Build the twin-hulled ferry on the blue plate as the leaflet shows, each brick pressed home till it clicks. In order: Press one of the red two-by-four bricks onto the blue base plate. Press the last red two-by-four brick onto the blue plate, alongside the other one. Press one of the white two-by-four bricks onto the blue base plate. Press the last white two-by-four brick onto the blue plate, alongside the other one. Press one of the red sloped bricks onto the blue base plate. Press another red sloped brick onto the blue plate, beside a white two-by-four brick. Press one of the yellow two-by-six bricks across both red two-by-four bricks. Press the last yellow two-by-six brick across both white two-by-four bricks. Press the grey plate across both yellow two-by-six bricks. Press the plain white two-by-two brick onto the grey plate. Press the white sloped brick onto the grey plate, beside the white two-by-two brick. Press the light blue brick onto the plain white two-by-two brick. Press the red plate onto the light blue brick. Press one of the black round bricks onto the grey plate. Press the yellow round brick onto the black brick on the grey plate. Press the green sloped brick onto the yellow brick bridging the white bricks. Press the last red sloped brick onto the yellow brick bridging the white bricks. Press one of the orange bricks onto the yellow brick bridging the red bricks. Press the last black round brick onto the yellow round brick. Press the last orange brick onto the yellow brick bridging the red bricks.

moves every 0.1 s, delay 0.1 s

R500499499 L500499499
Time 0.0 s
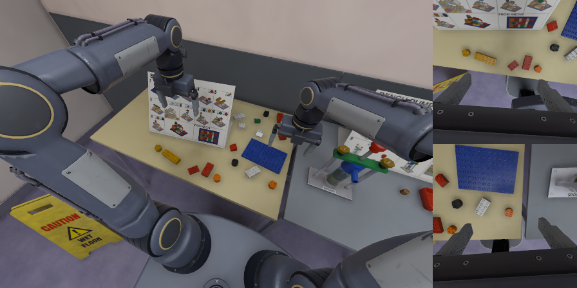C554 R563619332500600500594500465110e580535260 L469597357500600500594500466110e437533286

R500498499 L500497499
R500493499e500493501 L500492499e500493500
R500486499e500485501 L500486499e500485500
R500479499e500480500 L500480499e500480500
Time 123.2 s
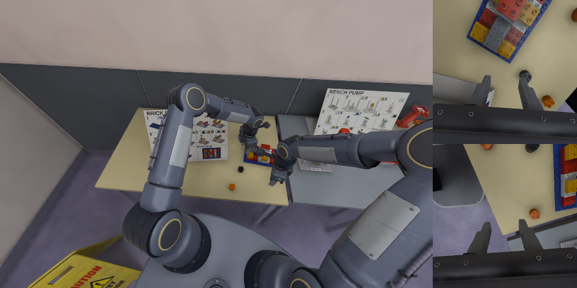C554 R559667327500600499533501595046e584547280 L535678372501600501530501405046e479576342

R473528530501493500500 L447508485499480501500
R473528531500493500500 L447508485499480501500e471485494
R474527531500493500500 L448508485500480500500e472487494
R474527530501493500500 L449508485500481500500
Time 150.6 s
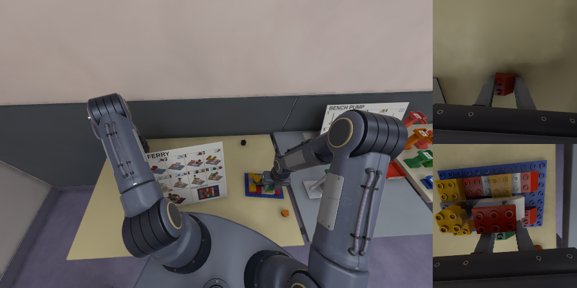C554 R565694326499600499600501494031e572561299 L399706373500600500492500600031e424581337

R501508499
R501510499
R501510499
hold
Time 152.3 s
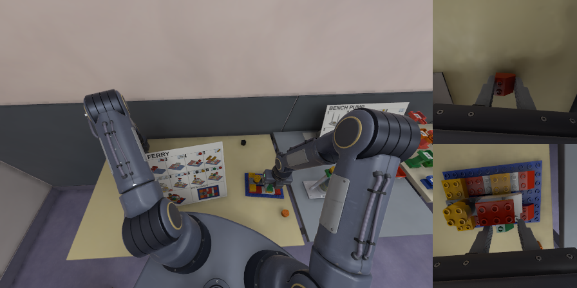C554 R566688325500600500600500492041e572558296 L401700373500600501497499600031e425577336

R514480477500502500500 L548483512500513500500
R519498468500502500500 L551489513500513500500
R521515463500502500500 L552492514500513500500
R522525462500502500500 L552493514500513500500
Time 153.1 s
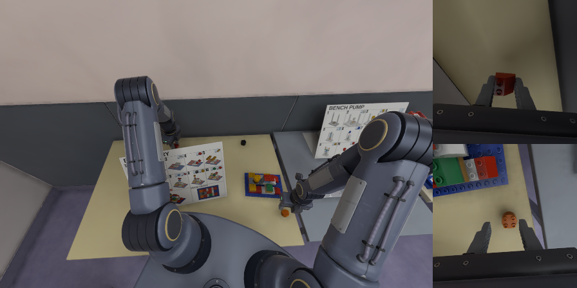C554 R580694301500600500599500486046e581556292 L445691386500600500536500593031e448569339

R502507494 L551492513501513499500
L550493513500513499500
L552493513500514500500
L552493511500513500500
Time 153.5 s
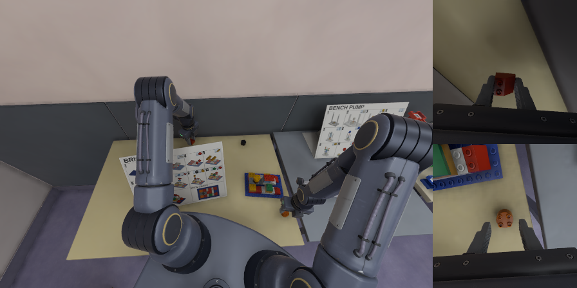C554 R581697299499600500599500485046e582560295 L467688392500600500554500584031e460569341

L552493507501513500500
L552492501501513500500
R500500499 L552492491500513500500
L549492482500513500500e521496494
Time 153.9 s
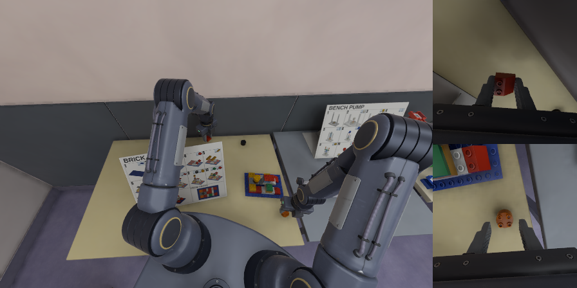C554 R581697299500600500599500485046e582560295 L490685395500600500570500571031e472571341

L546493474500513499500
L544492470500513499500
L543493467500513500500
L543493467500513500500
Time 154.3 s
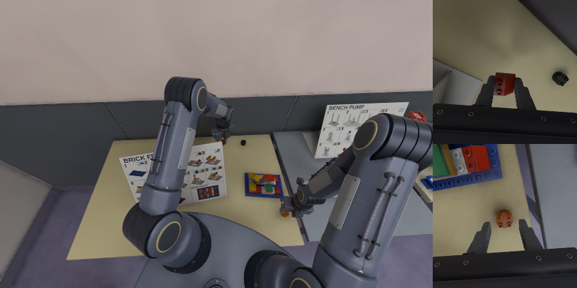C554 R581697299500600500599500485046e582560295 L510682384500600500583500556031e481567337

L542493467499513500500
L541493467499513500500
L541493467500514500500
L542493467500514500500
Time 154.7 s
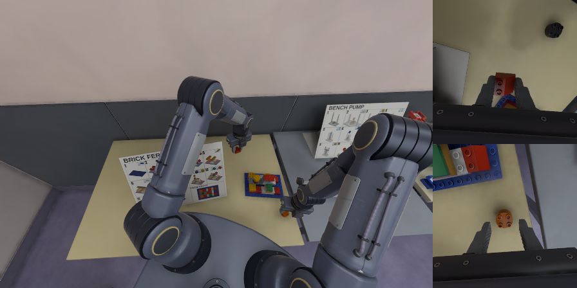C554 R581697299500600500599500485046e581560295 L529679370500600500592500538031e491564331

L543493466500513500500
L542492467500513500500
L541493467500513500500
L541494468500513499500
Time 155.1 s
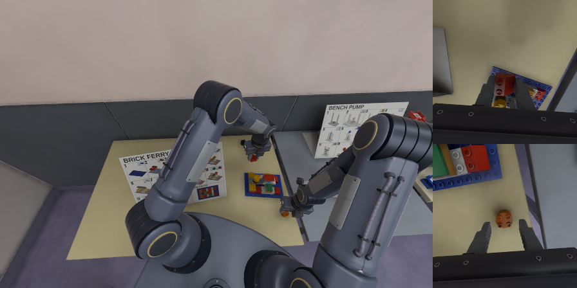C554 R581697299499600500599501485046e581560295 L548676356499600500598501518031e501563324

L538498469500513499500
L533502474500512500500
L522506482500511500500
L511508490500508499500
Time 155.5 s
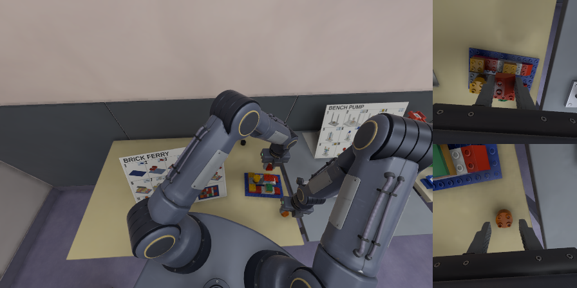C554 R581697299499600500599501485046e581560295 L564676344500600500600500499031e511565318

L504506496500504499500
hold
hold
hold
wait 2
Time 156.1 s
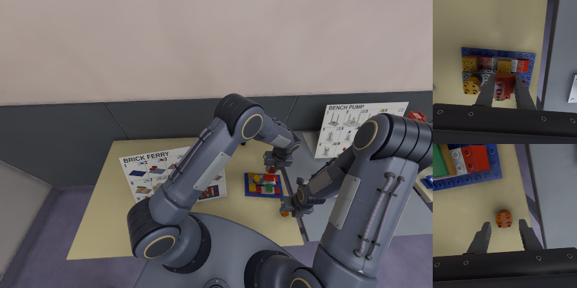C554 R581697299499600500599501485046e581560295 L566678342500600500600500494031e513567318

R498500500 L497500500
hold
hold
hold
R499507500500501499500 L500500500
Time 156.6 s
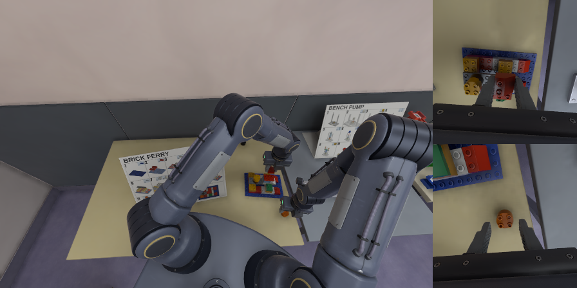C554 R581697299499600500599501485046e581560295 L566679342500600500600500494031e513567318

R499514500 L500502501
R499515500 L499509501
R499513500500500500475 L499516500
R499508499 L499519500
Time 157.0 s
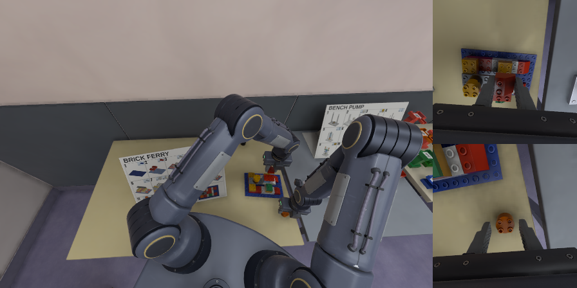C554 R581702299500600500599500485046e580565300 L566680343500600500600500494031e513568318

L499519500
R500500500 L499518499500501500500
L499517499
L499511499500500500500
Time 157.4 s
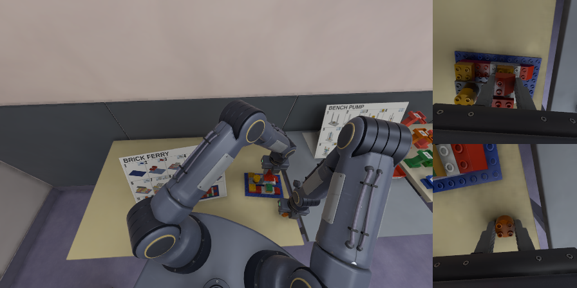C554 R581704299500600500599500485031e580567301 L566689343500600499600500493031e516574320

L499505498
L499502498
hold
L499501499
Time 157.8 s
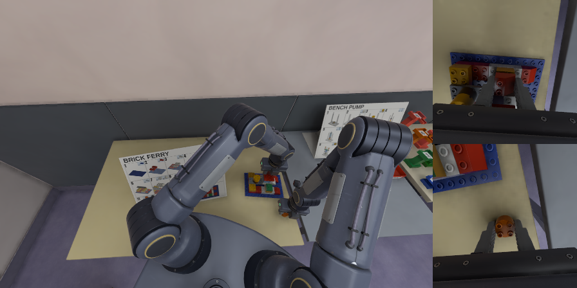C554 R581704299500600500599500485031e580567301 L566693342500600499600500493031e517576320

L499502499
L499502499
L499503500
L499505500
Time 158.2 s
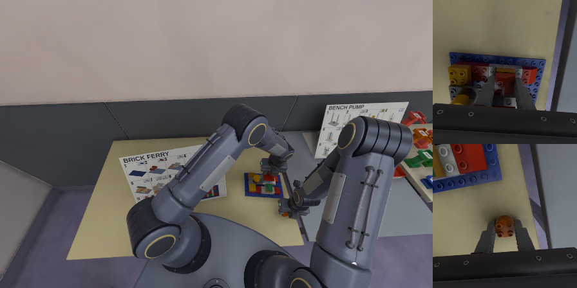C554 R581704299500600500599500485031e580567301 L566694342500600499600500493031e518577320

L499507500
L499509500
L499509500
L499510500
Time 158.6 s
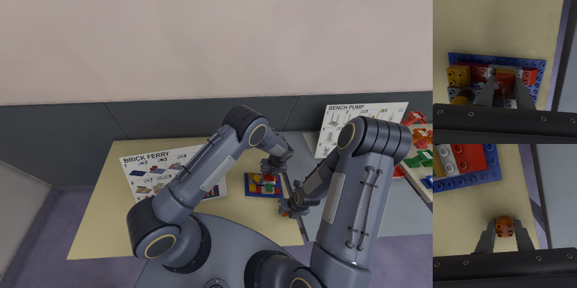C554 R581704300500600500599500485031e580567302 L566695343500600500600500494031e518578321

hold
hold
L499505500e498504504
L499500499500500500510
